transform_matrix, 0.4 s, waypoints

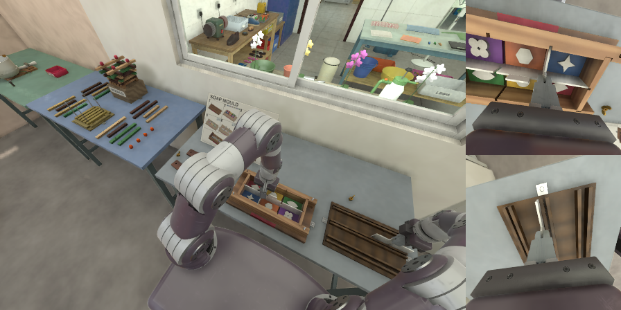R 470 -460 65, 0 0 -100, -100 3 0, 3. L 414 92 79, 0 0 -100, 0 100 0, 3. Base. Camera 10 34 836, 55 30 -78, 47 -88 0
right matrix: -0.034 -0.999 0.000 0.470 -0.999 0.034 0.004 -0.460 -0.004 0.000 -1.000 0.065; gripper: 0.003
left matrix: -1.000 0.004 -0.003 0.414 0.004 1.000 -0.001 0.092 0.003 -0.001 -1.000 0.079; gripper: 0.003
base: 0.000 0.000 0.000

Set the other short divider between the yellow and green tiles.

right matrix: -0.034 -0.999 0.001 0.470 -0.999 0.034 0.003 -0.459 -0.003 -0.001 -1.000 0.065; gripper: 0.000
left matrix: -1.000 0.004 -0.004 0.414 0.004 1.000 0.000 0.092 0.004 0.000 -1.000 0.078; gripper: 0.016
